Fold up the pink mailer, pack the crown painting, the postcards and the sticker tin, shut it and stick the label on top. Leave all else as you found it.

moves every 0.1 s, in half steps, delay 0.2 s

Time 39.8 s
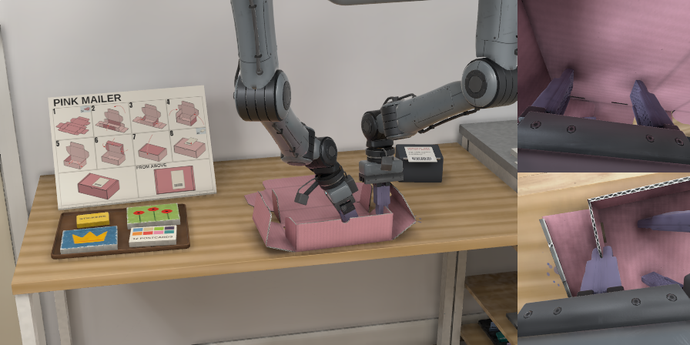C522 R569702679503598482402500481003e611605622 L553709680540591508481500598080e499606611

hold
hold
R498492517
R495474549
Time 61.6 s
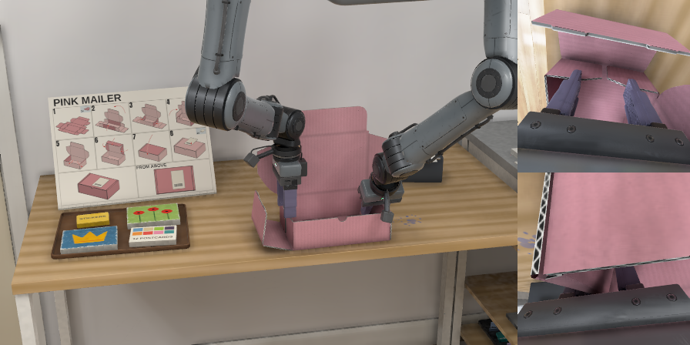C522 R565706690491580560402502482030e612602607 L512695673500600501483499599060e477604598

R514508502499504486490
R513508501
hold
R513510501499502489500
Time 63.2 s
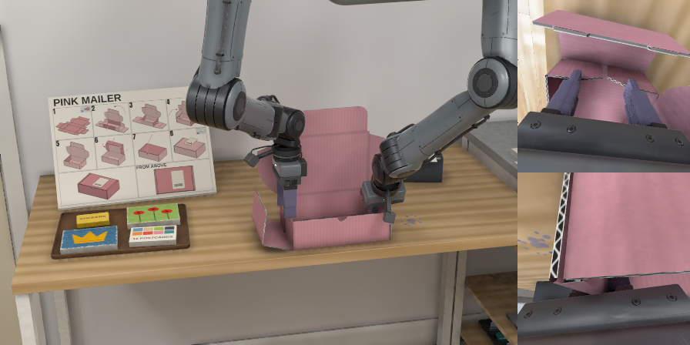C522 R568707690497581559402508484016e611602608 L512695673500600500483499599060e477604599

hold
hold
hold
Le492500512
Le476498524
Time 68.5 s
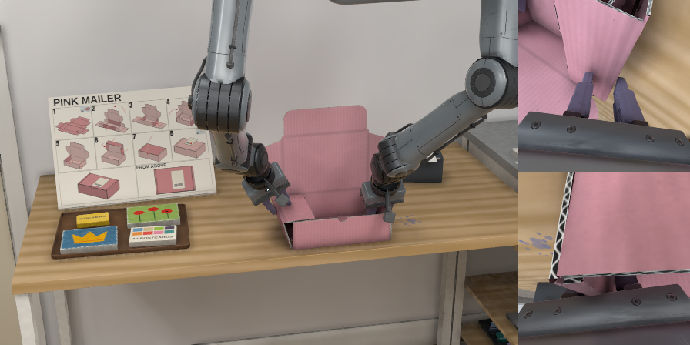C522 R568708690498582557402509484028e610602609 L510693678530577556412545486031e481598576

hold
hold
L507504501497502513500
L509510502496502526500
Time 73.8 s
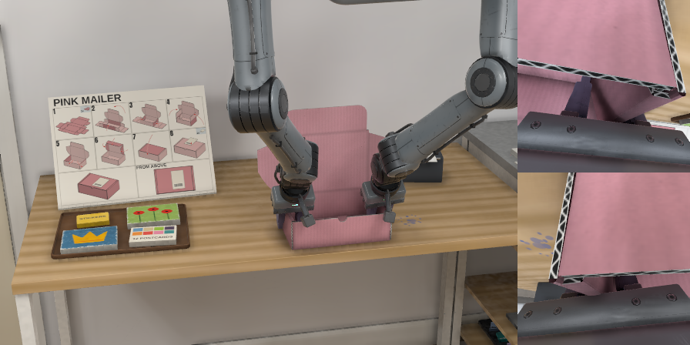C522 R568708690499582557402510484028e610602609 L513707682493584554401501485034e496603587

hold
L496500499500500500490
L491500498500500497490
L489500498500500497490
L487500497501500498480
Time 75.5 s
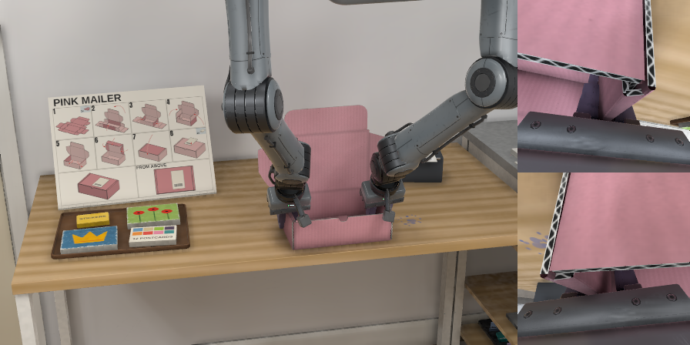C522 R568708690499582557402509484028e610602609 L512707682496584555401506485017e494603585

R506512500506502500500 L492500501503500524500
L492500501504498520500
L494502500
hold
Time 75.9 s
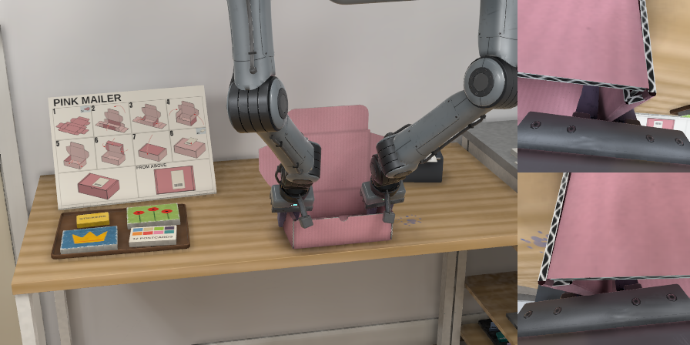C522 R569707691500581559402511485028e609602609 L511706682488582556401495487018e496603587

R503510500506500500500
L499502502503500508504
L500506500
L500508500
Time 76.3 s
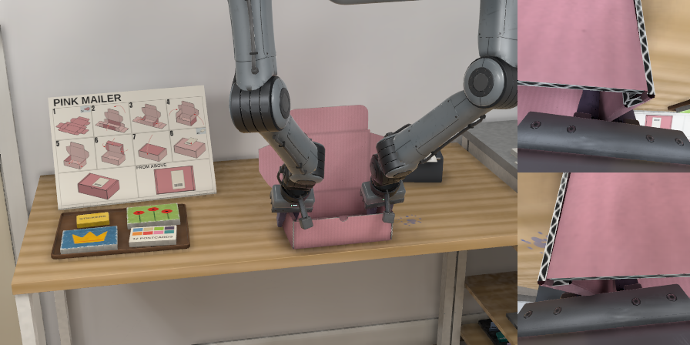C522 R569708690500581558402511485028e609602609 L511706682485582556401492486016e497603587

L500510500
L500512500
L500514500
L500516500
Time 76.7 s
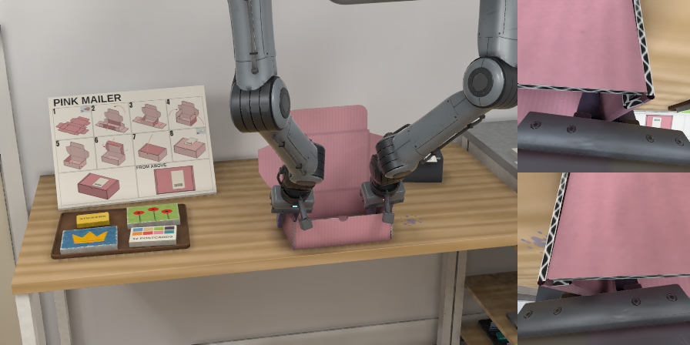C522 R568708690500581558402511485028e609602609 L511706682485581556401491486016e497603588

L503516500
L503518500
hold
L503520500
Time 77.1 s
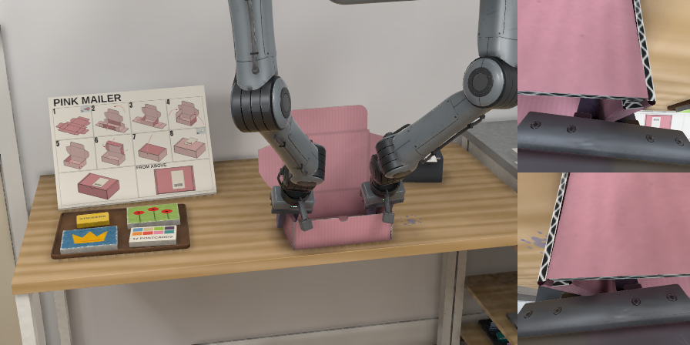C522 R568708690500581558402511485028e609602609 L510707682484581556401491486016e498603588

L503522500
L503524500
L503526500
hold
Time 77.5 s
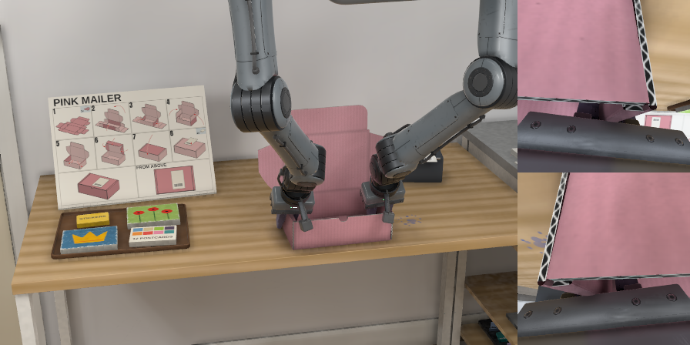C522 R568708690500581558402511485028e609602609 L510707682484581556401491486016e498603588

L503526500
hold
hold
L503526500503500505512
L503528500
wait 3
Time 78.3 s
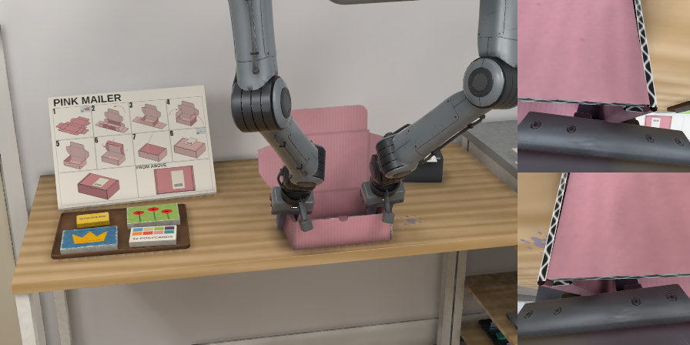C522 R568708690500581558402511485028e609602609 L510707682485581556401491486018e498603588

hold
hold
hold
hold
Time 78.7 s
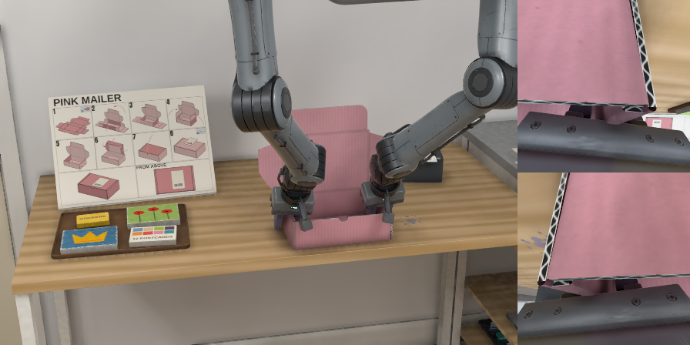C522 R568708690500581558402511485028e609602609 L510708681484583554401490487028e498603589

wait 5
R506510500504500501518 L503524503507498504518
hold
L502522504510498504500
hold
hold
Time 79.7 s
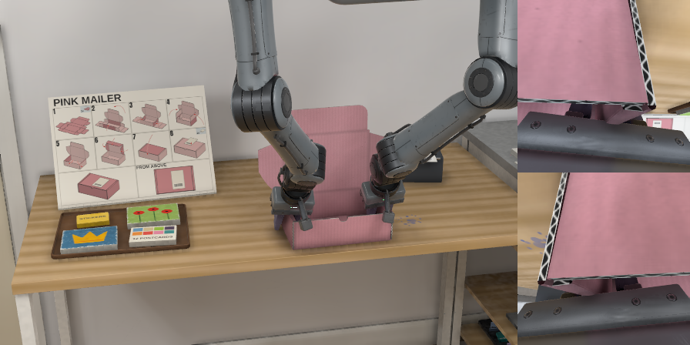C522 R568708690500582558402510485028e609602609 L510708681484583553401489487029e498604589

hold
hold
hold
R508494488 L505506491
R510462464 L508474470
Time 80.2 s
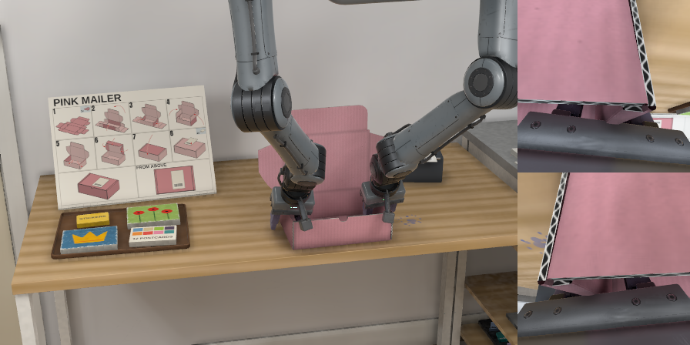C522 R568708690500581558402510485046e609602609 L510708681484583554401489487046e498604589

R512436444 L511444445
R509426438 L507428440
R504424447 L505424449
R507426450 L508424451
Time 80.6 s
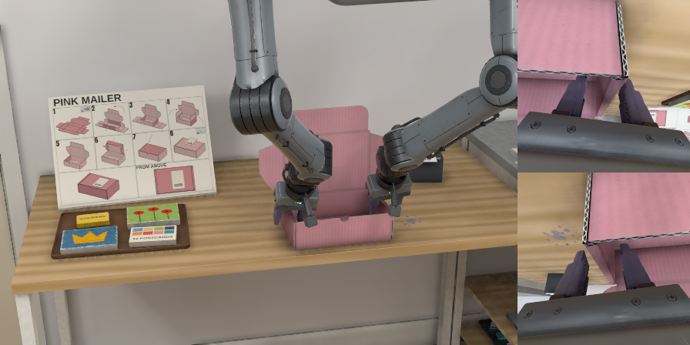C522 R571698682500581559402511485046e614599600 L512700673483581556402489486046e497601580

R507444458 L507444458
R503474481 L502476480
R497494500 L499494502
hold
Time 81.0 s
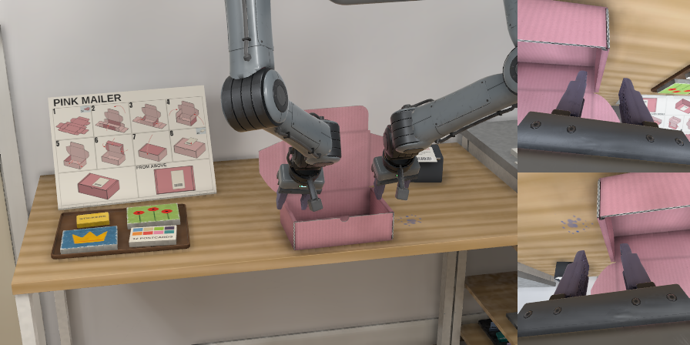C522 R572684672500581559402511485046e620591587 L514686663483581556402489486046e495594566

R501502498
hold
L500502500
hold
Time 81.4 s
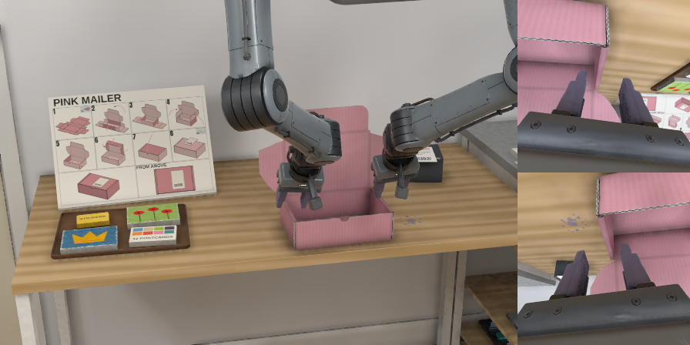C522 R572684672500580560402511485046e620591586 L514685664482580557402489486046e495594565

hold
L500502500
B500504499
B501511498
B502520497
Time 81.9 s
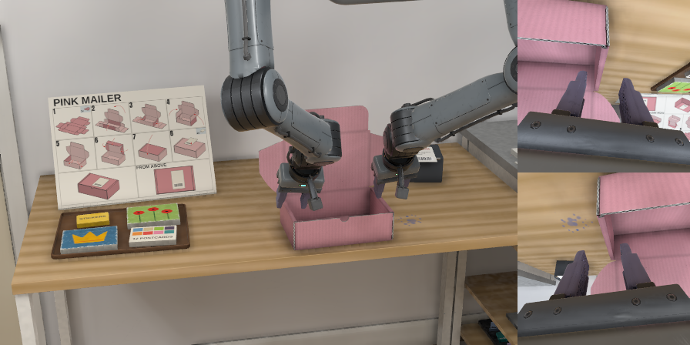C522 R572684672500580560402511486046e620591586 L514686664482580557402489485046e495594565

B502528496
B502536495
B503542494
B504548493
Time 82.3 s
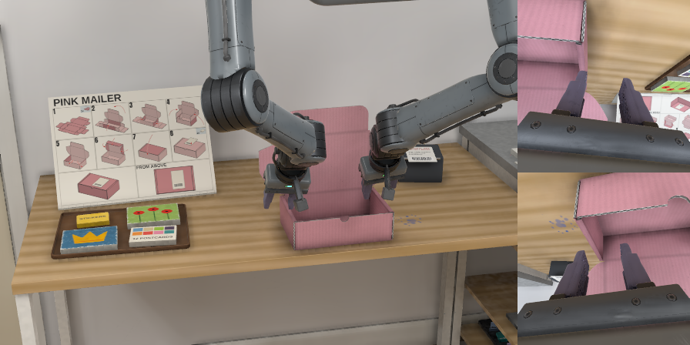C522 R563684671500580560401511487046e612591585 L504686663483580557402489486046e486594565

B504554493
B504558492
B504562491
B505565490
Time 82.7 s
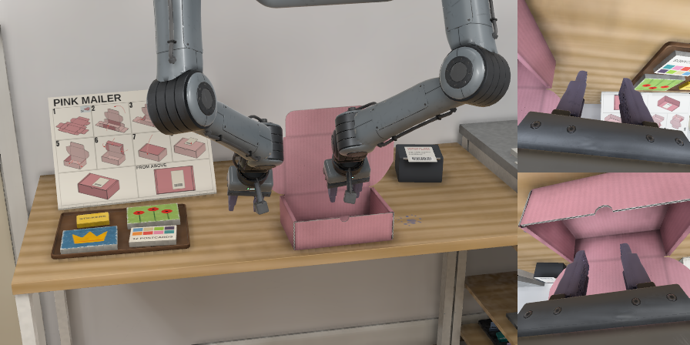C522 R541684668502580560401511489046e590591581 L483686661484580557401488489046e464594563

B505567490
B505568490
B505569490
B506568491
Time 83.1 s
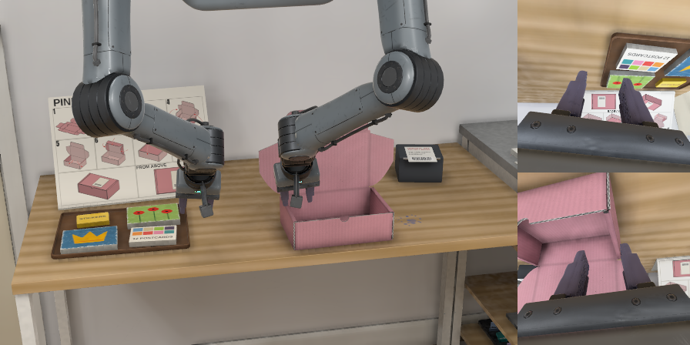C522 R514684664503580560401510492046e560591576 L455686659486580558401488492046e434594562

B505566491
B505563491
B505559491
B504554492
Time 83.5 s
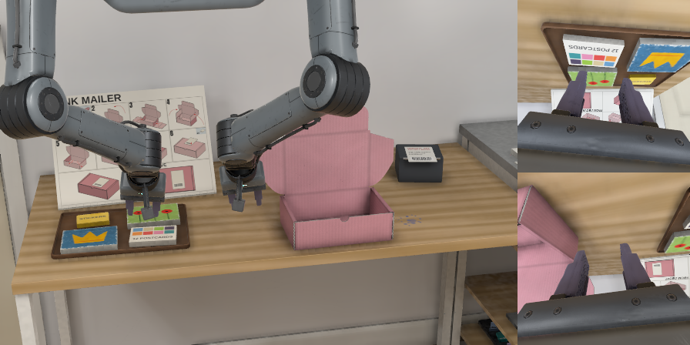C522 R485684662505580560401510495046e529591572 L426686658487580558401488495046e402594562

B503549493
B503543494
B503537495
B502530495
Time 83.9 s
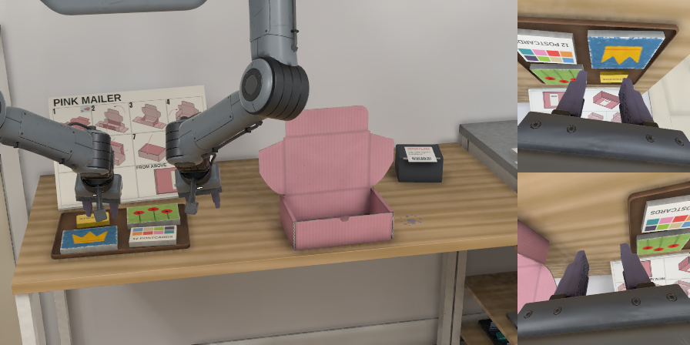C522 R462684660507580559401510497046e503591569 L404686658489580559401488497046e376594562

B502522496
B501514498
B500506500
hold
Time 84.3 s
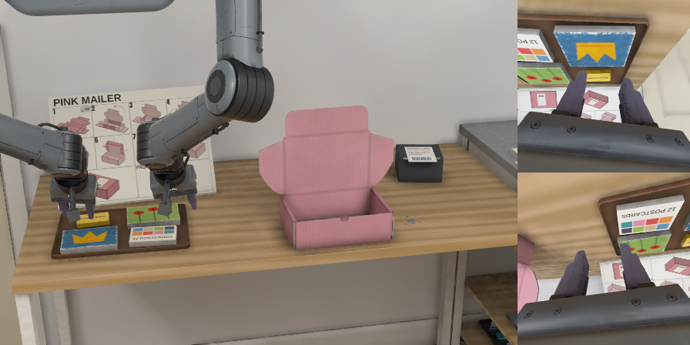C522 R451684659508580559401510498046e489591568 L392686658490580559401488498046e362594563

hold
hold
hold
hold
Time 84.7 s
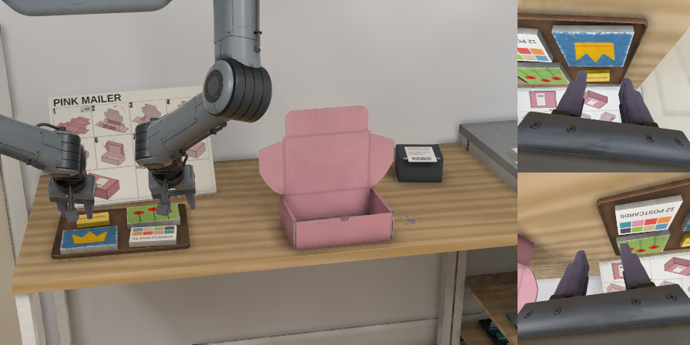C522 R451684659508580559401511498046e487591568 L392686658490580559401489498046e360594563

hold
Re509504505
Re530512521
Re545518534
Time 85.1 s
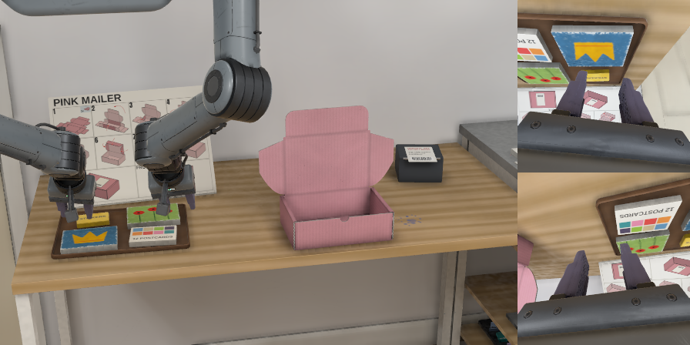C522 R450684659508580559401511498046e487591568 L392686658490580559401489498046e360594563

Re549518541
Re547518544
R499500502500500500460e543518545 L500500500500500500460
R476508509492498501460e513520546 L489506506494498498460
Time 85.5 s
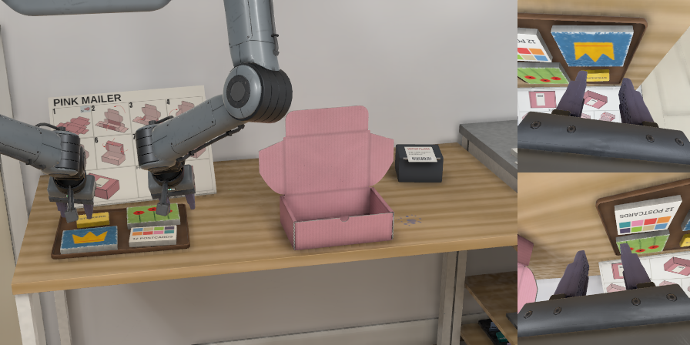C522 R450684659508580559401511498046e496594574 L392686658490580559401489498046e360594563

R443522522482496503460e466524545 L470518516481494494460
R414528534475494504460e438526547 L453524526475490492500
R410530536472492505471 L453526526474490490460
R417532531472492505500 L459528520472490489471
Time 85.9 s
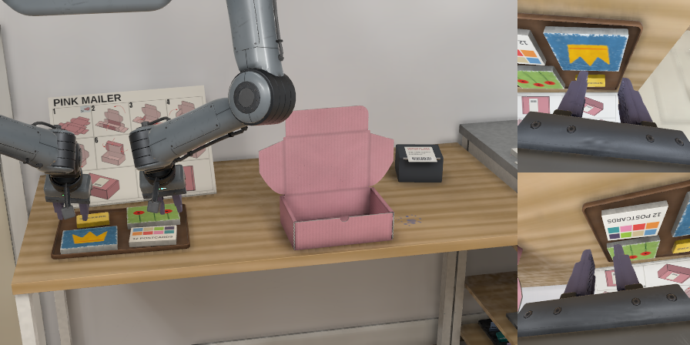C522 R442687662505585552401509495022e498599584 L388688661490585551400491496037e360595565

R418534529472494505500 L463532518472490489500
R420540528472494505500 L466538518474490490500
R425548528472492505500 L470544516474490490500
R449538519478494504500 L482534508480492493500
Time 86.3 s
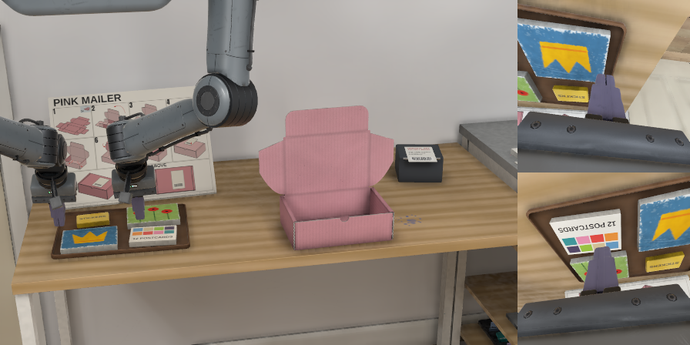C522 R423695670500594533401504489000e481603596 L378695666494595532401497489000e359599572

R478516507 L495514503
hold
hold
hold
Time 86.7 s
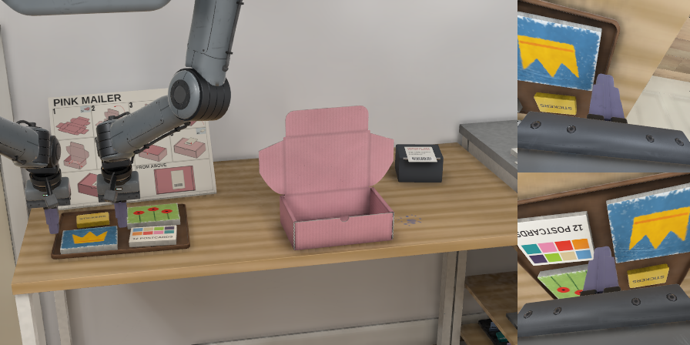C522 R414701673497598521401500485000e469603607 L375701668497598521401500485000e362602580

hold
R500500500
R500500500 L500498500
R499498502
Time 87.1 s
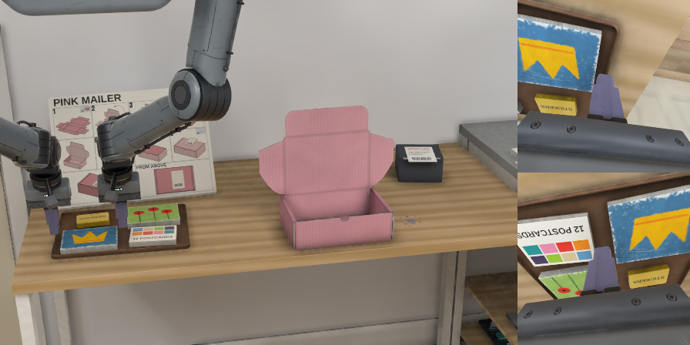C522 R414701673497598521401500485000e469603607 L375701667497598521401500485000e362601580

hold
hold
R500502500 L500502500
R501516496 L498516496
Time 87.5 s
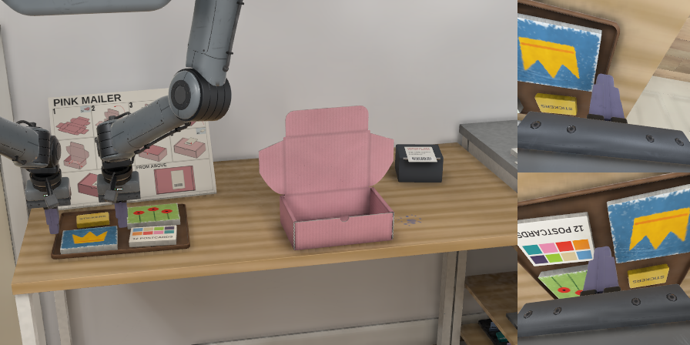C522 R414701673497598521401500485000e469603607 L375701667497598521401500485000e362601580

R499530492e498502511 L498530493500502500500
R498528493e501504517 L500530494
R501522498500502500500e502502515 L501520498
R502514501 L502512501
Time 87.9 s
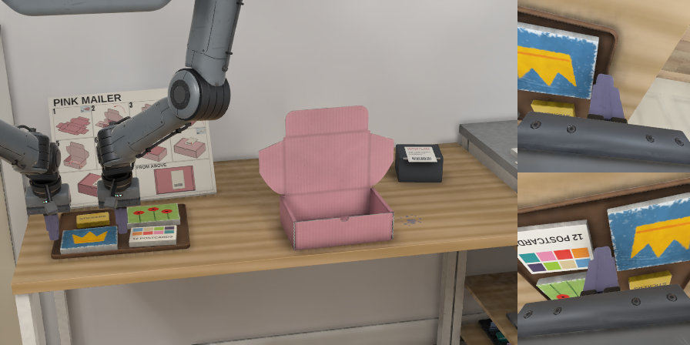C522 R414705672497598521401500485000e468604608 L375705666497598520401500486000e362602581

R500506500 L502506501
R489502498 L509504502
R481500497e494500510 L517500502
R486500498e499502510 L513498503
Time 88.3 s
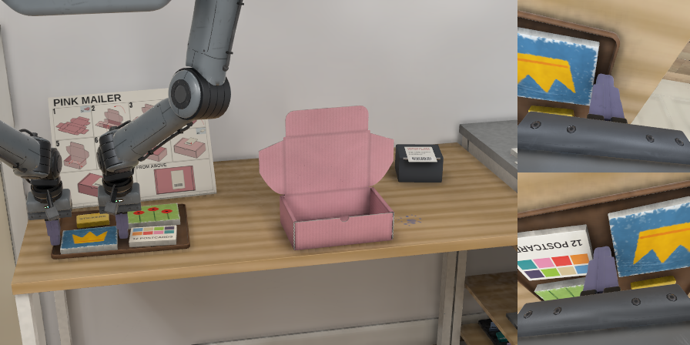C522 R414708672497598521401500486000e468604610 L375708666497598521401500486000e363602582

R493496499e500500503 L511498502
R493486499e502500494 L510486501
R490470499 L510470501
R494444498 L514446499
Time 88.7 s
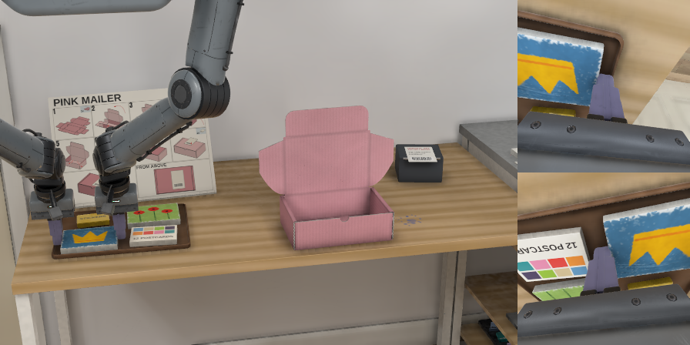C522 R413708672498598521401501486000e468604612 L376707667496598520401499485000e363603583

R505426497499498502500 L524428497
R531438492499496502500 L550434491500500497500
R556458488500494503500 L576452487500498497500
R573474484500494503500 L592466480501496496500
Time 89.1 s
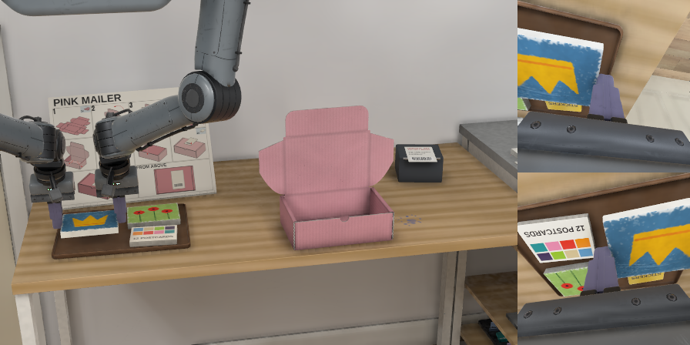C522 R414697672499598521401501486000e473605608 L378697666495598520401498485000e361601578

R574482482500494503500 L595474480500496497500
R574484482 L594476481500496497500
R575484484500494503500 L595474482
R577484482 L595476480500498497500
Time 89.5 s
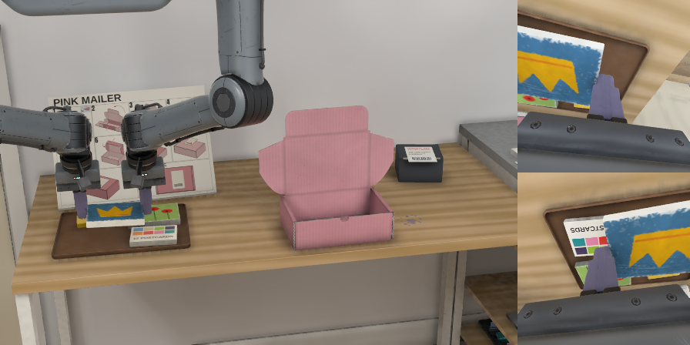C522 R430691669498598520402502483000e488604599 L394689662495598520402498482000e362601578

R577484482500496503500 L594478478500496497500
R577484482500496503500 L594476481
R571484483 L587478483
R542488489499498502500 L557486489500500497500
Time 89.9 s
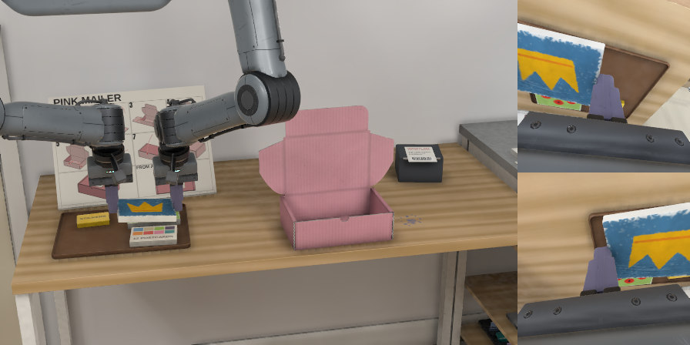C522 R450687665497598520402501479000e500600589 L415683657494598520402499478000e369602582

hold
hold
hold
hold
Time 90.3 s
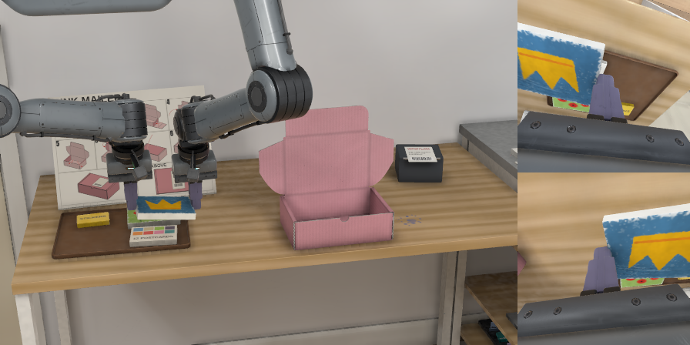C522 R459686663497598520402501478000e505596582 L423681655494598520403499478000e375602585

B500498500
R493498499 B501493499
B502485498
B503475498
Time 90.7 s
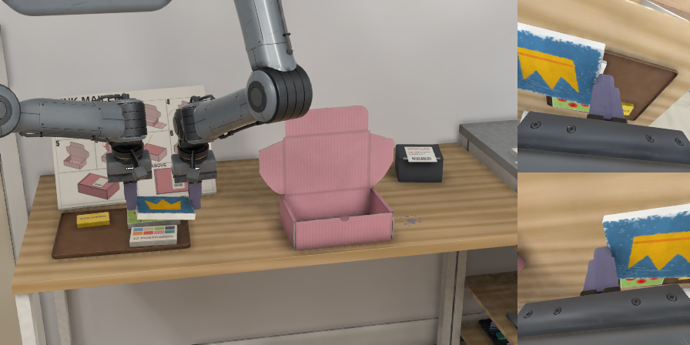C522 R459686663497598520402501478000e505596582 L424681655494598520403499478000e376602585

B503465497
B504456496
B505449495
B506444495
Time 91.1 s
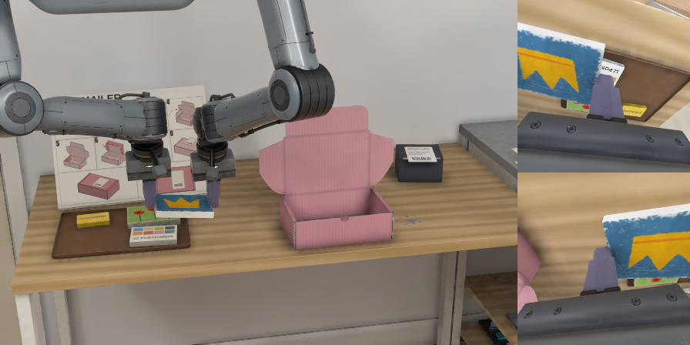C522 R472686665497598520402501479000e516597584 L437681657495598520402499479000e386602587

B506440495
B507437494
B507435494
B507434494
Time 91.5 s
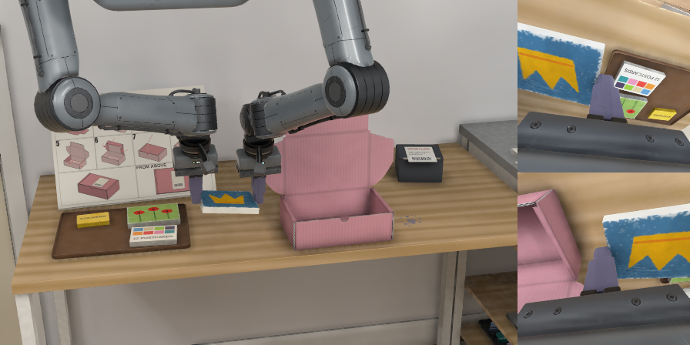C522 R499686669497598520402501481000e540597587 L463681662495598520402499480000e410602592

B506435494
B506438494
B506443494
B505448495
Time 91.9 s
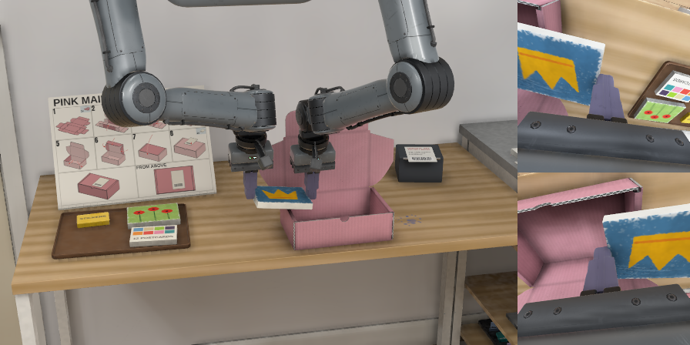C522 R530686673498598520402501482000e569596590 L494681666496598520402499482000e439602598

B505455496
B504463497
B503471497
B502480498
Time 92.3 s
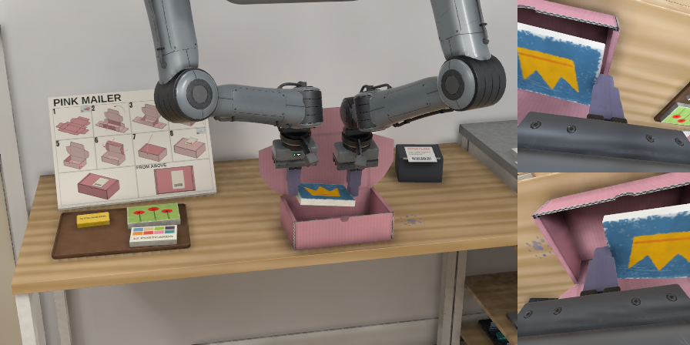C522 R553686675498598520401501484000e592596592 L517681669496598520401499483000e462602602

B501490499
hold
hold
hold
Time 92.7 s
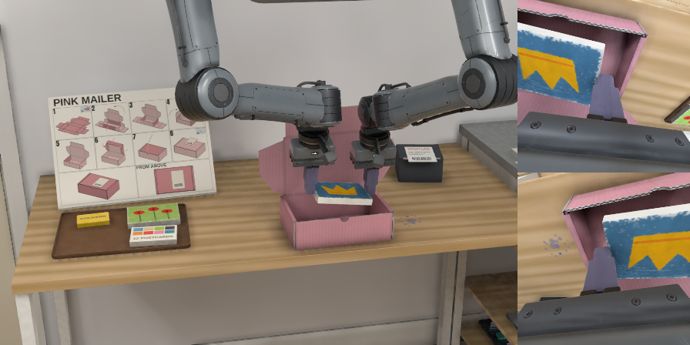C522 R561686676498598520401501484000e601596592 L525681670496598520401499484000e472602604

hold
hold
hold
R488514519 L503518521
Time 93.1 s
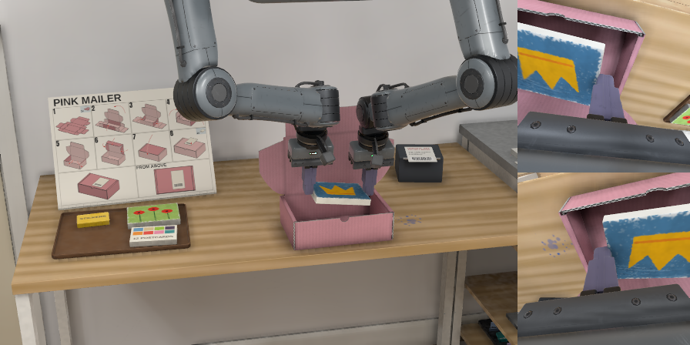C522 R560686676498598520401501484000e601596592 L524681670496598520401499484000e471602603

R485532535 L500542537
R485544532 L498558533501500498500
R489554512 L504570511
R493562499500498503500 L507576498
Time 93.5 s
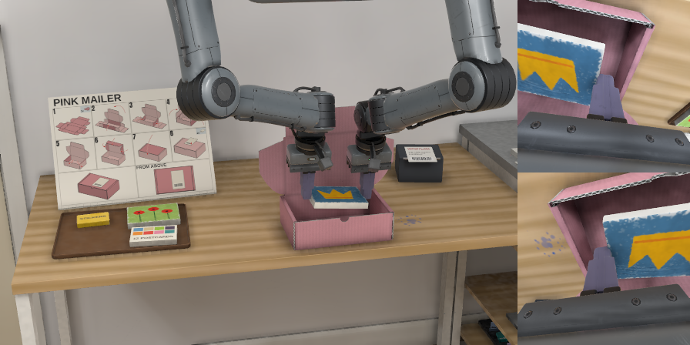C522 R559691681498598520401501484000e598599596 L523688675496598520401499484000e473603605

R493560499 L508572499
R492546501 L509554502
R493530499 L509532502
R491520498 L508518499
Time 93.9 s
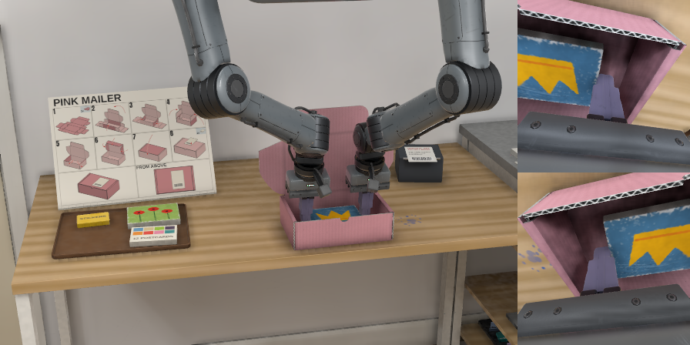C522 R559704682497598520401501484000e594601601 L523704676495598520401499484000e478602608

R493512499 L507510501
R503504503 L497502500
R513492503 L490490499
R513454501500500500500 L489456498
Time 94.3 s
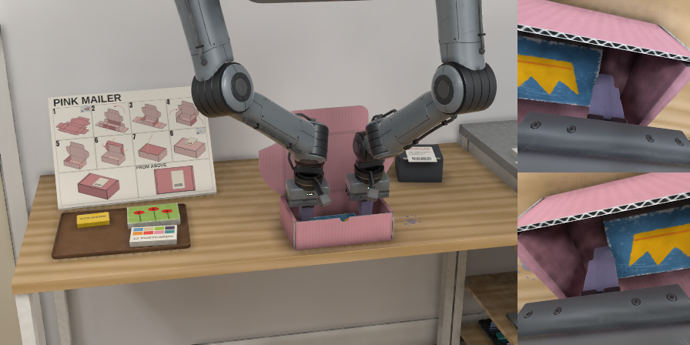C522 R559708682497598520401501484000e592602604 L523708675496598520401499484000e480603610

R506418500 L494420498
R503404500 L500404500
R502408501 L500410500e470504495
R499442502 L500444500
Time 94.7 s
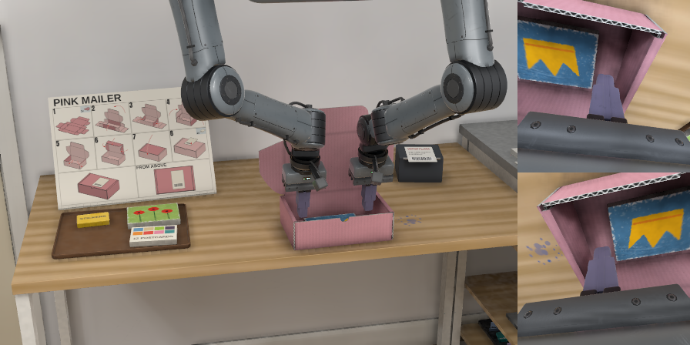C522 R561695682497598520401500484000e595600599 L521695675497598521401500484000e475602605

L499482502
hold
R502500501
hold
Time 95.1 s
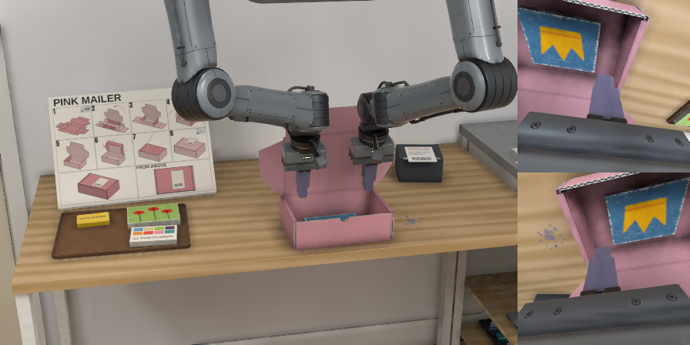C522 R560685682497598520401500484000e599598595 L521685675497598521401500484000e471603604

hold
L498500499
hold
R498500499
hold
R500500500
hold
